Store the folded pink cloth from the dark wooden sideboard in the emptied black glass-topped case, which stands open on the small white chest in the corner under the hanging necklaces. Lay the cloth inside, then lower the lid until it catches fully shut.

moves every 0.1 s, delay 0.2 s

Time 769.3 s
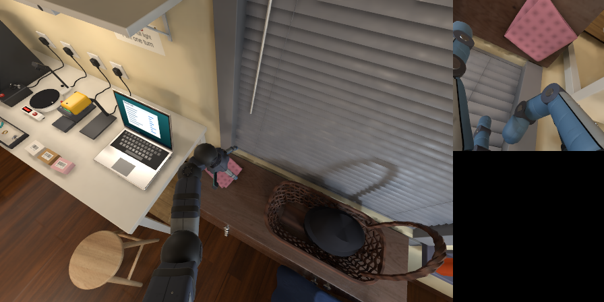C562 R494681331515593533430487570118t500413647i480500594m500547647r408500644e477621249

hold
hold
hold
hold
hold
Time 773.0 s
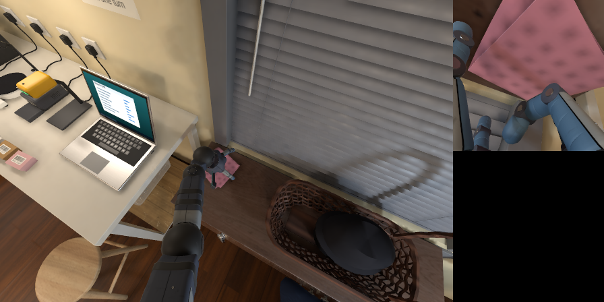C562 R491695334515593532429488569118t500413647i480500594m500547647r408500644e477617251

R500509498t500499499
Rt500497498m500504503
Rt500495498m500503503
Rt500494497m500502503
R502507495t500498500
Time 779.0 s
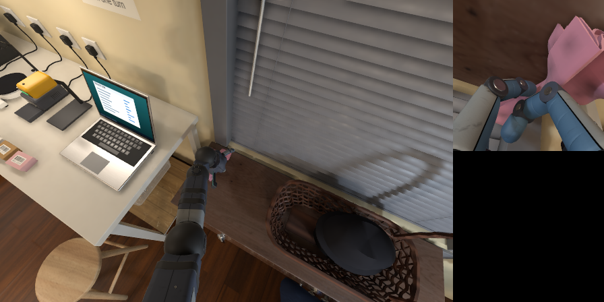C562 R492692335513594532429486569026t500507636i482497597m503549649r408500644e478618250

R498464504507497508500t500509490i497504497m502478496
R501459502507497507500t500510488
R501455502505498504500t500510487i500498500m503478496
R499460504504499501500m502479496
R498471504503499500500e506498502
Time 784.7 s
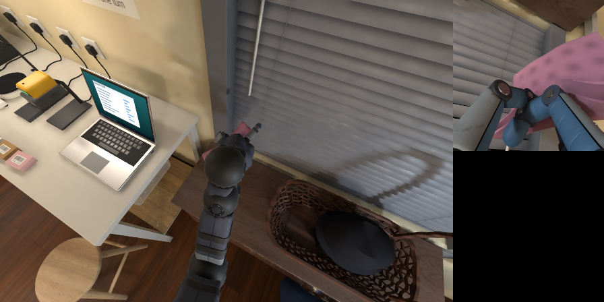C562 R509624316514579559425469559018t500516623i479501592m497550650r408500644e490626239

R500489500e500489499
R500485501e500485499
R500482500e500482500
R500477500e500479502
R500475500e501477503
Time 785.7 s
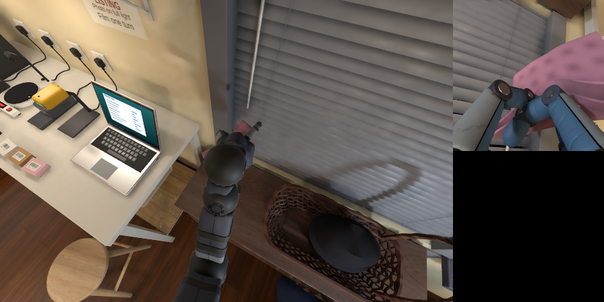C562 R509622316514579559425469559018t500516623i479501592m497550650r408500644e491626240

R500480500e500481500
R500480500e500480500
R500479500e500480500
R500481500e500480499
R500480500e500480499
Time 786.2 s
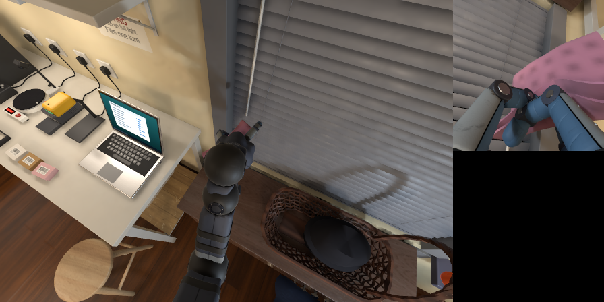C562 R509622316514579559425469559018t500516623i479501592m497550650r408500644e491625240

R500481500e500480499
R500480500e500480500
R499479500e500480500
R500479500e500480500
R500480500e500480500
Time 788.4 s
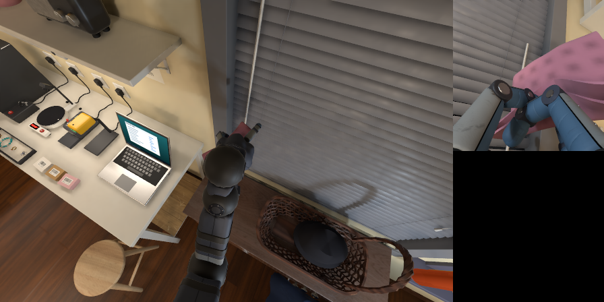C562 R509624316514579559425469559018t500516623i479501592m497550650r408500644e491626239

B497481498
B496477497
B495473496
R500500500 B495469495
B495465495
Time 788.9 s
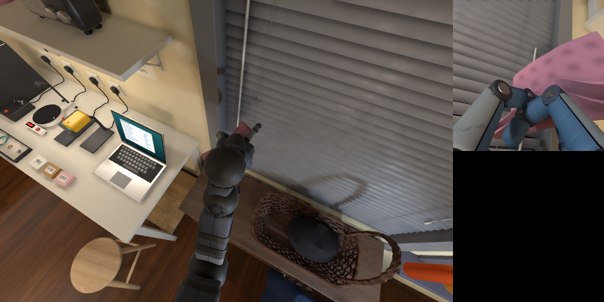C562 R509624316514579559425469559018t500516623i479501592m497550650r408500644e492626238

B494461494
B493457494
B492454493
B492451493
B492447492
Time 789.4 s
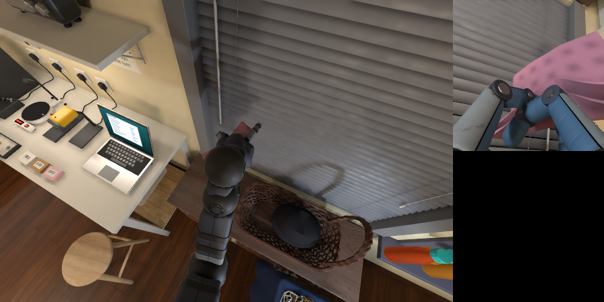C562 R509624316514579559425469559018t500516623i479501592m497550650r408500644e493626238

B491444492
B490442492
B490440491
B490437490
B489434490
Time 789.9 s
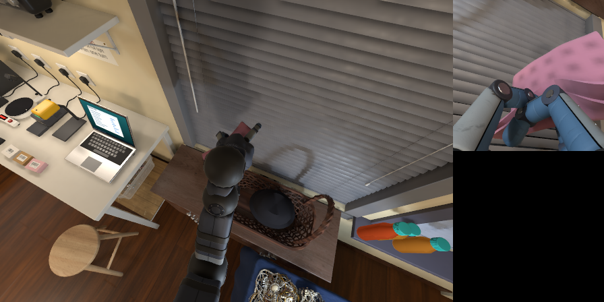C562 R509624316514579559425469559018t500516623i479501592m497550650r408500644e493626237

B489433491
B489431491
B488430490
B488429489
B488428489
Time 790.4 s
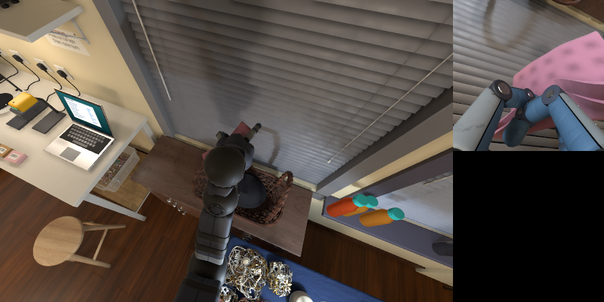C562 R509624316514579559425469559018t500516623i479501592m497550650r408500644e494626237

B488427489
B488427490
B488427490
B488427489
B488428489
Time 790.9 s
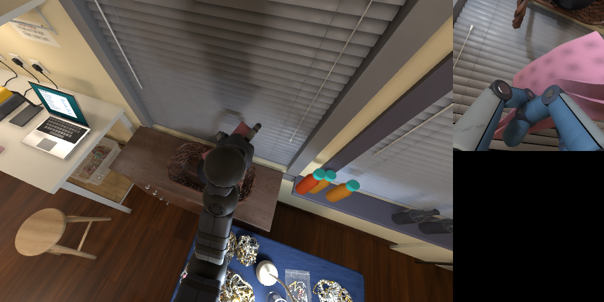C562 R509624316514579559425469559018t500516623i479501592m497550650r408500644e494626237

B488429490
B488429490
B488430490
B489432490
B489434490
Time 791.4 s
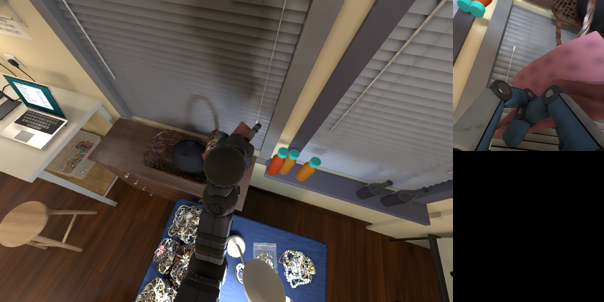C562 R509624316514579559425469559018t500516623i479501592m497550650r408500644e494626237

B489436490
B490438491
B491440492
B491443492
B491446492
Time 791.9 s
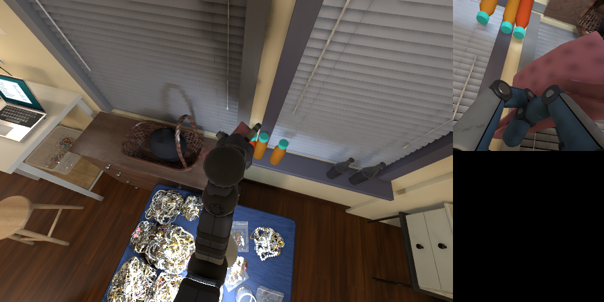C562 R509624316514579559425469559018t500516623i479501592m497550650r408500644e493626237

B491449492
B492452493
B493456494
B494459494
B494463494
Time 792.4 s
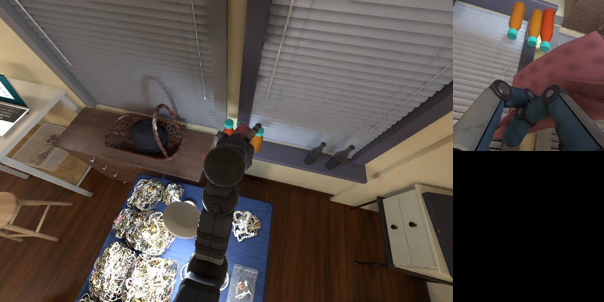C562 R509624316514579559425469559018t500516623i479501592m497550650r408500644e492626238

B494466495
B495470496
B496475496
B497479497
B498483498
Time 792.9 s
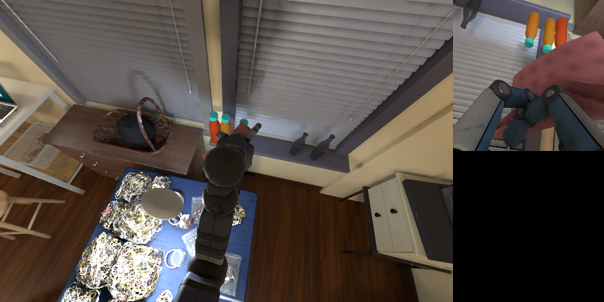C562 R509624316514579559425469559018t500516623i479501592m497550650r408500644e490626239

B498487498
B498492499
hold
B502499499
B506498496
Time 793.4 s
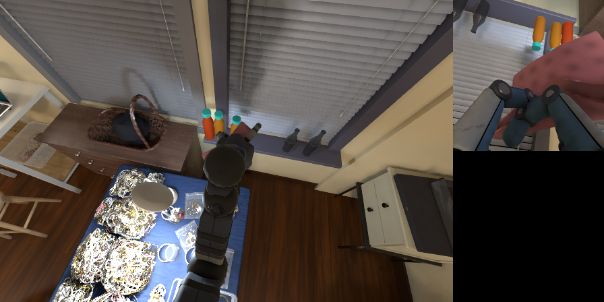C562 R509624316514579559425469559018t500516623i479501592m497550650r408500644e490626239

B511495492
B516493489
B520490486
B525488483
B530486479
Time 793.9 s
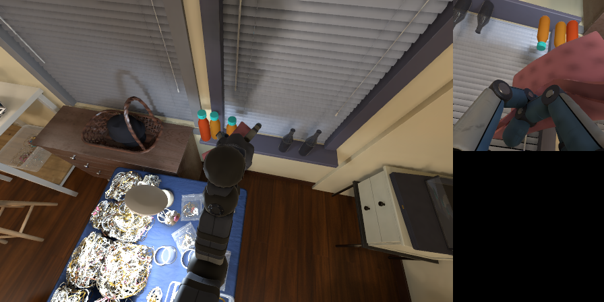C562 R509624316514579559425469559018t500516623i479501592m497550650r408500644e492626240

B534485476
B538483474
B542481471
B546479468
B549477466
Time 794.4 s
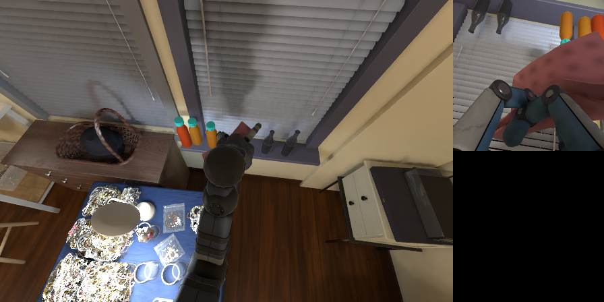C562 R509624316514579559425469559018t500516623i479501592m497550650r408500644e493626241

B552475464
B555474462
B558473460
B560472458
B562471456
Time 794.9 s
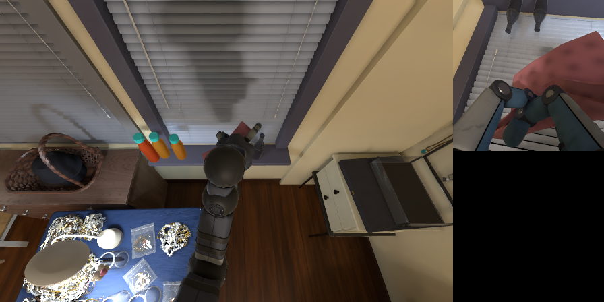C562 R509624316514579559425469559018t500516623i479501592m497550650r408500644e494626241

B563470456
B564469455
B565468454
B566468454
B566469454
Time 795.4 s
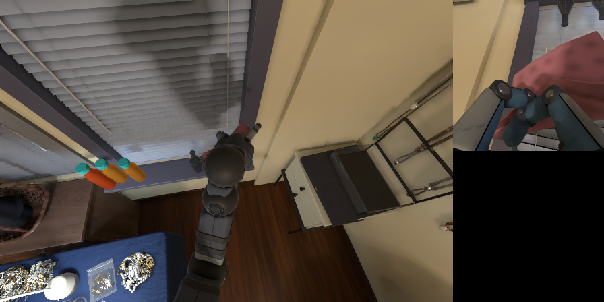C562 R509624316514579559425469559018t500516623i479501592m497550650r408500644e494626241

B565469455
B564469455
B563470455
B561470456
B556465458
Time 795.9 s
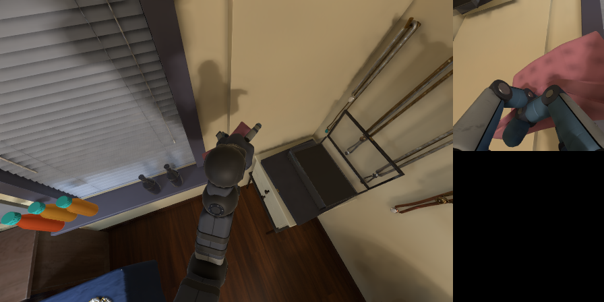C562 R509624316514579559425469559018t500516623i479501592m497550650r408500644e494626241

B551462460
B549464461
B548468463
B547471465
B545474467
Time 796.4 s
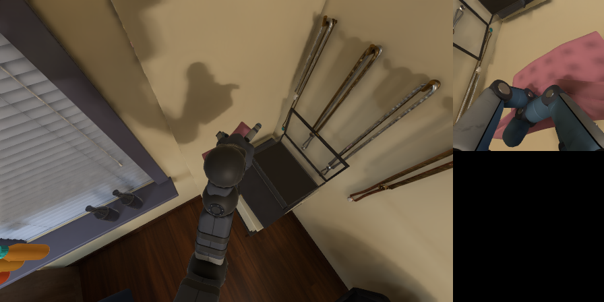C562 R509624316514579559425469559018t500516623i479501592m497550650r408500644e494626241

B542478470
B539481473
B535483475
B531486478
B521491482
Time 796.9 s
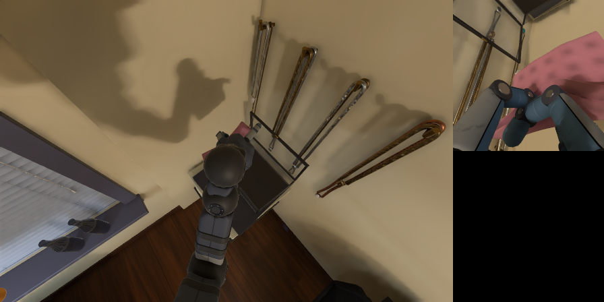C562 R509624317514579559425469559018t500516623i479501592m497550650r408500644e492626240

B508496485
B500499488
B498500491
B499500495
hold
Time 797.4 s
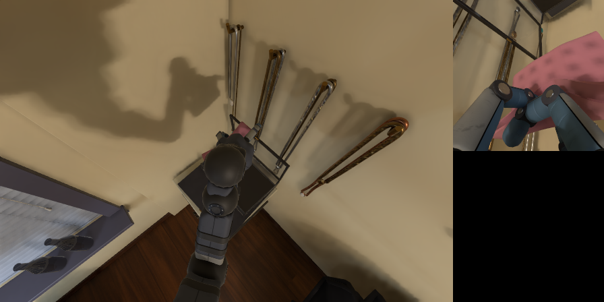C562 R509624316514579559425469559018t500516623i479501592m497550650r408500644e490626239

hold
hold
R500502500
R500506500e500506500
R500511500e500512501
R500515500e500516501
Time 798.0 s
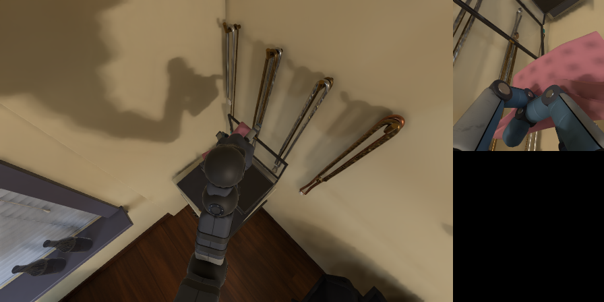C562 R509624316514579559425469559018t500516623i479501592m497550650r408500644e490627239

R500517500e500518501
R500521500e500521499
R500525500e499523497
R500526500e499523497
R500522500e500521499
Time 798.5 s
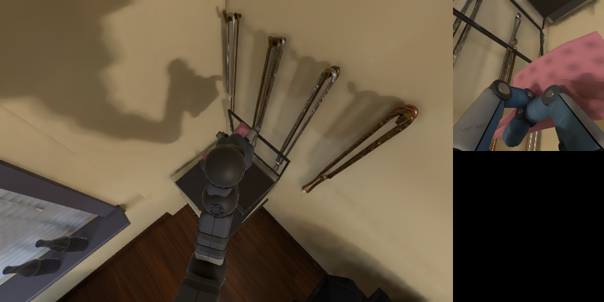C562 R509624317514579559425469559018t500516623i479501592m497550650r408500644e490628238

R500519500e500520501
R500520500e500521500
R500522500e500521499
R500520500e500520500
R500520500e500520500
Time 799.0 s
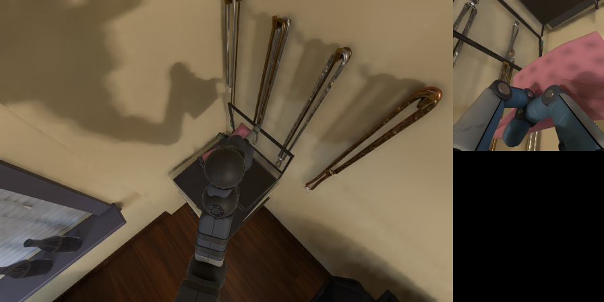C562 R509625316514579559425469559018t500516623i479501592m497550650r408500644e490628238

R500519500e500520500
R500519500e500519501
R500520500e500520500
R500520500e500520500
R500519500e500519501
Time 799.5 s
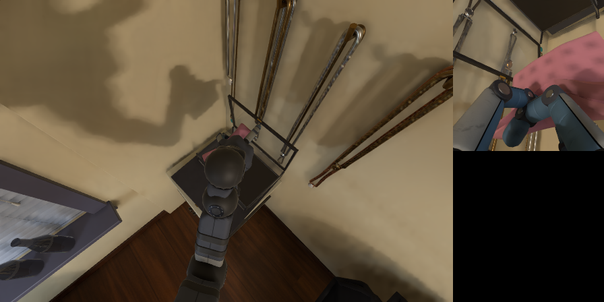C562 R509625317514579559425469559018t500516623i479501592m497550650r408500644e490629238

R500519500e500520500
R500520500e500520500
R500519500e500519501
R500519500e500519501
R500520500e500520500
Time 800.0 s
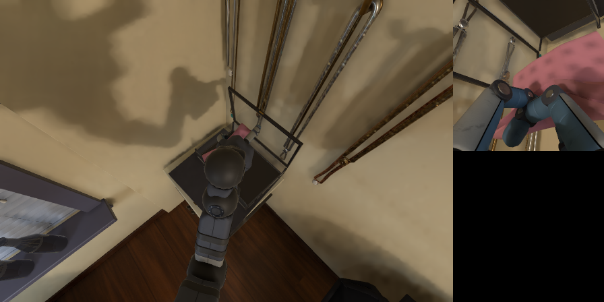C562 R509626317514579559425469559018t500516623i479501592m497550650r408500644e490628238

R500520500e500520500
R500520500e500520500
R500520500e500520500
R500520500e500520500
R500519500e500520500
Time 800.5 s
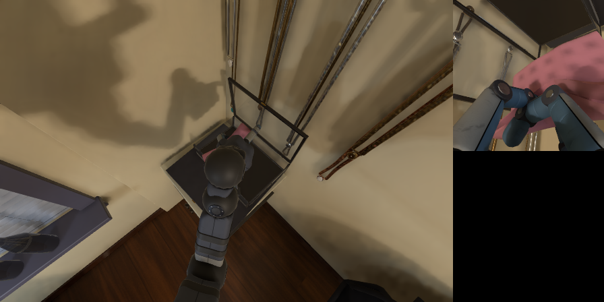C562 R509625317514579559425469559018t500516623i479501592m497550650r408500644e490628238

R500519500e500520501
R500519500e500520501
R500519500e500520501
R500516500e501518503
R500512500e501514503
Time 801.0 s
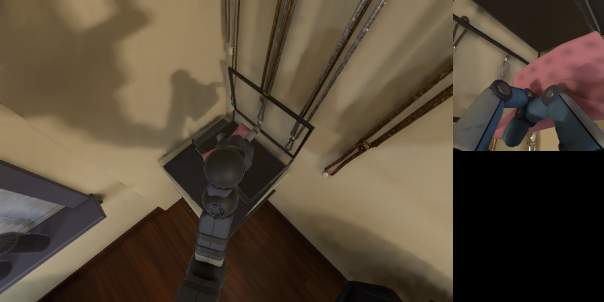C562 R509625317514579559425469559018t500516623i479501592m497550650r408500644e490628238

R500507500e500508501
Re500503500
hold
hold
R498511519498500502500
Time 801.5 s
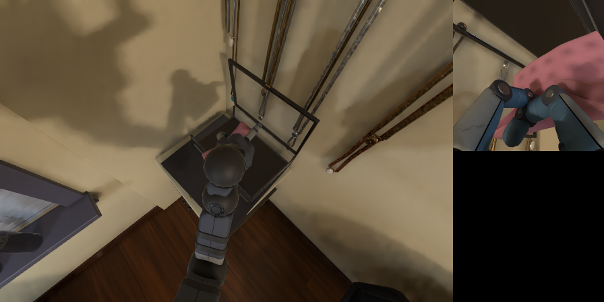C562 R509623316514579559425469559018t500516623i479501592m497550650r408500644e490626239

R495522537495501504500
R494523545494501504500
R495523544494501504500
R495524543495501503500
R495525542495501503500
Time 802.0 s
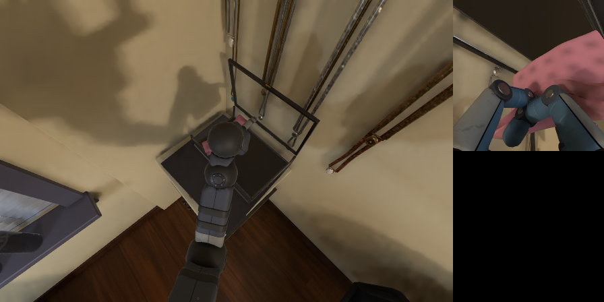C562 R507634334510585551428471563018t500516623i479501592m497550650r408500644e490619248

R496526539495501503500
R497527535496501503500
R500534522497502502500
R504541507498502501500
R505541499498501500500
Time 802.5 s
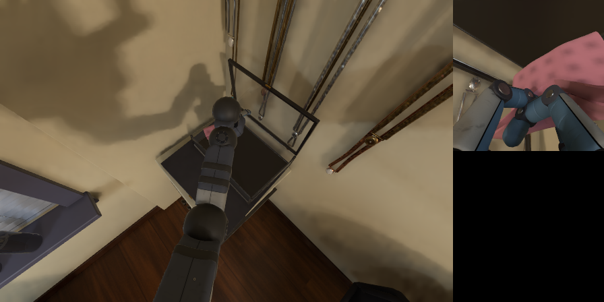C562 R505650353507590543431473568018t500516623i479501592m497550650r408500644e490602260

R505533499498500500500
R504526499
R506524494
R509523490500500499500
R511523487
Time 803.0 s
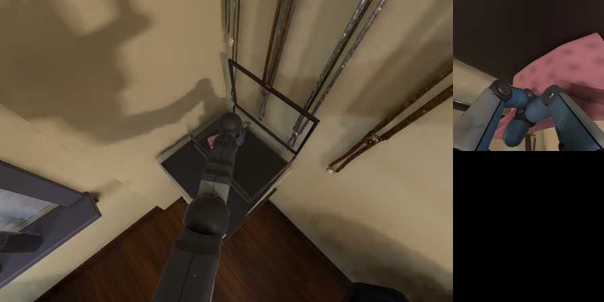C562 R508667352507591540432475569018t500517622i479501592m497550650r408500644e491600261

R513526482498501499500
R512524481i501498506
R506519487i501496508
R500515493497500498500i501497506
R499499502t500506493i501499503
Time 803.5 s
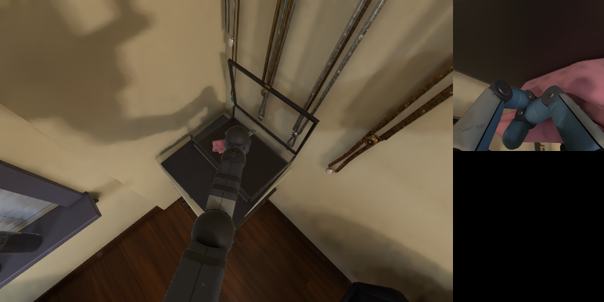C562 R513675346507591540432475569021t500516622i479501592m497553649r408500644e494608256

Rt500507492
Ri501499501
hold
Rt500489513m500511500
Rt500480515m500517499
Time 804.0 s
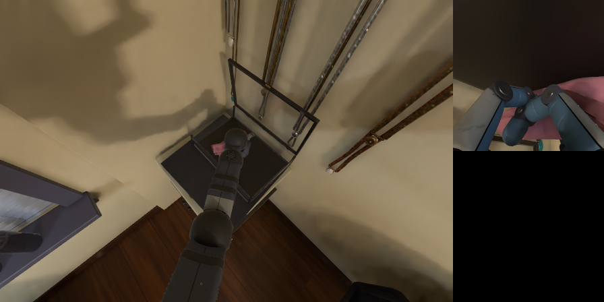C562 R513675346509591540431477569021t500516623i479500593m497553649r408500644e493608256

Rt500484510m500521497
Rt500478511i500500501m500512498
Rt500468514m501498500
Rt500467514m501492500
Rt500465509m502492499
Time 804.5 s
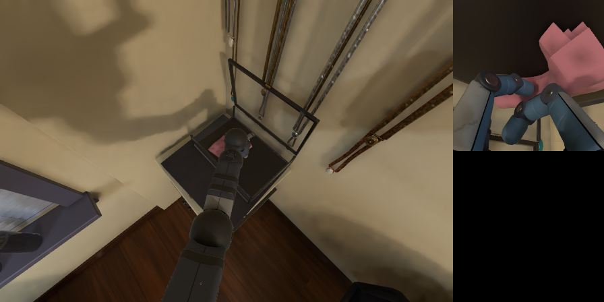C562 R513675346509591540431477569068t500487642i479500594m497571648r408500644e493608256

Rt500467502m501495499
Rt500467499
Rt500470497
Rt500480497
Rt500486498
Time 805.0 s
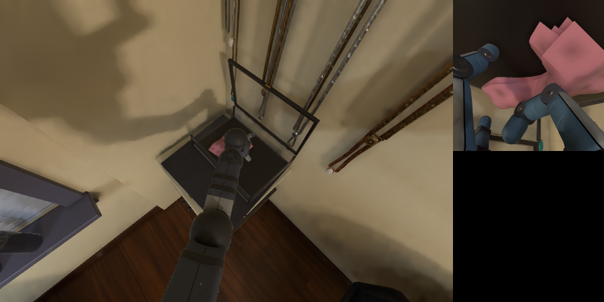C562 R513675346509591540431477569112t500434650i479500594m499563647r408500644e493608256

Rt500490499
R500498500t500492499
R501490500t500491498
R502483499t500491497m501500500
R502481498t500492497
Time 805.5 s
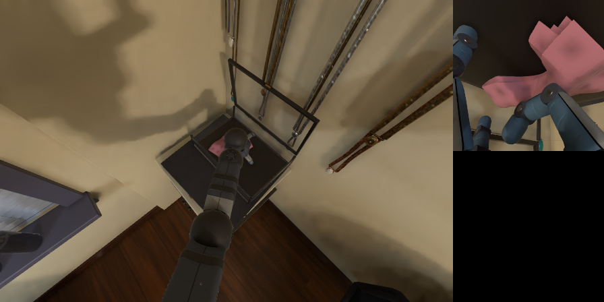C562 R513673346509591540431477569130t500416647i479500594m499563647r408500644e493608256

R501478496m501500499
R500467492501500500500
R500458488502500499500
R501455486502500499500
R501456484501500499500
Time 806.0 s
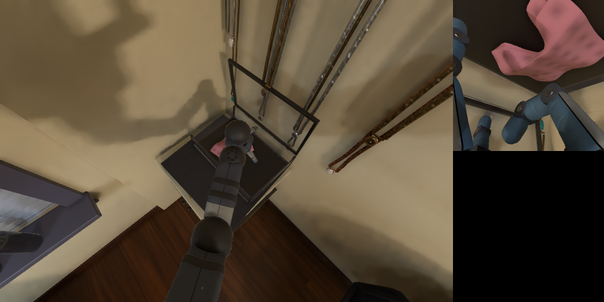C562 R514657342510590542431476569138t500408644i479500594m500562647r408500644e493613252

R503457481
R504457480500500499500
R504456481
R504456482502501499500
R503457487506500498500
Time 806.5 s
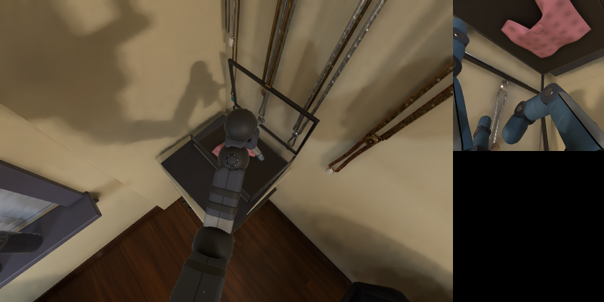C562 R515633332511589543431476568138t500408644i479500594m500562647r408500644e494614251

R501458492509500497500
R500456498512500496500
R499460501512500497500
R499478501507500498500
R500494501
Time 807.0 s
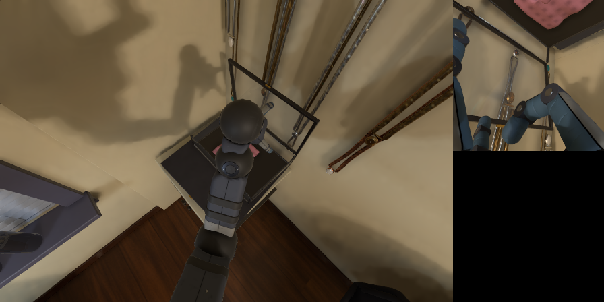C562 R516609329516579559430467563138t500408644i479500594m500562647r408500644e495612252

hold
hold
Rt500511502m500485500r508500502
Rt500528507m500482500r514500505
Rt500537508m500483500r520500507
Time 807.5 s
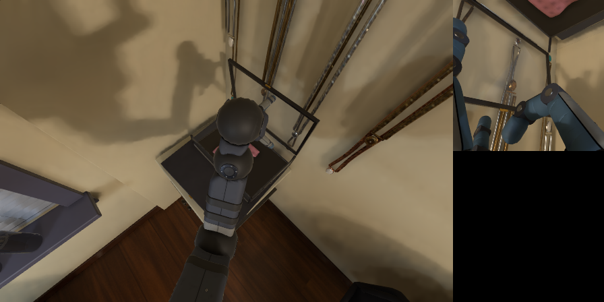C562 R516607329517578560430467563134t500410645i479500594m500560647r409500644e495612253

Rt500536503m500485500r521500505
Rt500526499m500488500r521500504
Rt500518496r521500503
Rt500512496r521500501
Rt500507497r517500500
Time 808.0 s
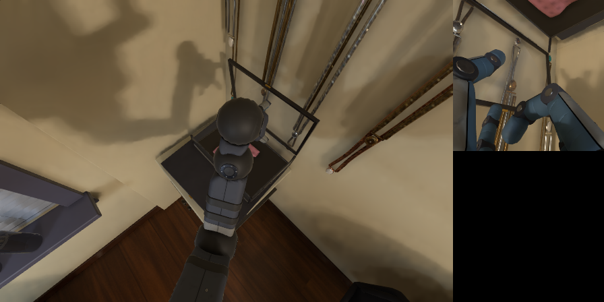C562 R516607329517578560430467563064t500458650i479500594m500537647r438500652e495612253

Rr511500499
Rr508500498
Rr506500498
Rr506500497
R501499501500501501500r506500497
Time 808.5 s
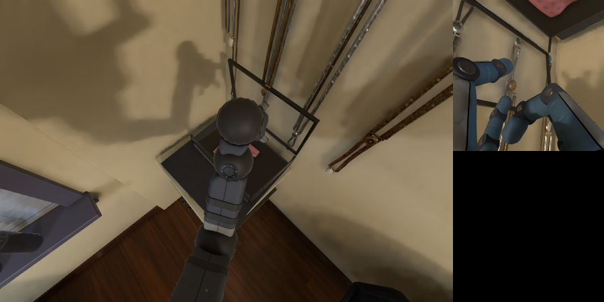C562 R516607329517578560430467563055t500465647i479500594m500536647r457500650e495612253

R505495506499505504500r506500497
R511492512498510508500
R513490515498513509500r502500499
R513489515498513509500
R513489514499513509500
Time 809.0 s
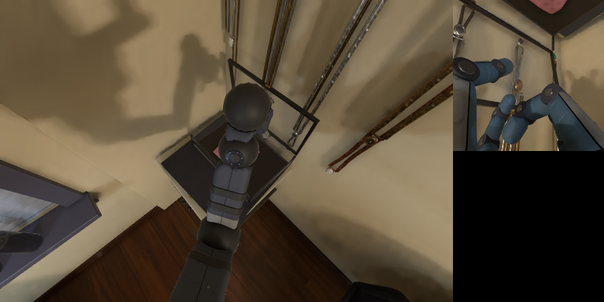C562 R520605333516581556442462572055t500465647i479500594m500536647r465500647e498605257

R514488512500514509500
R513489511500514508500
R512490511501514508500
R512492511501514508500
R513493510500514508500
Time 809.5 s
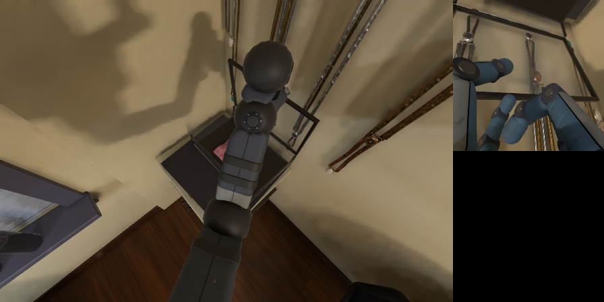C562 R527599340517584551470455584055t500465647i479500594m500536647r465500647e502592262

R513492510500514508500
R513493510500513507500
R516496513500511506500
R519500516499507504500
R517508514498504502500
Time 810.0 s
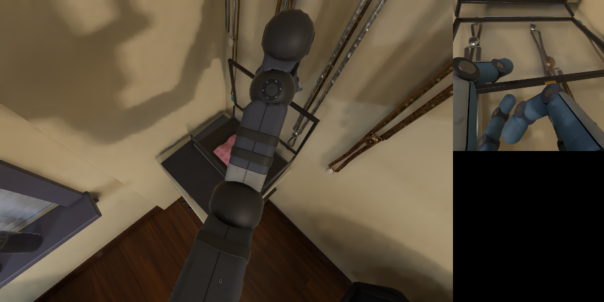C562 R535596346516587546498454589055t500465647i479500594m500536647r465500647e506579266

R512516510498501500500
R507521506
R504521504499499500500
R502515502
hold
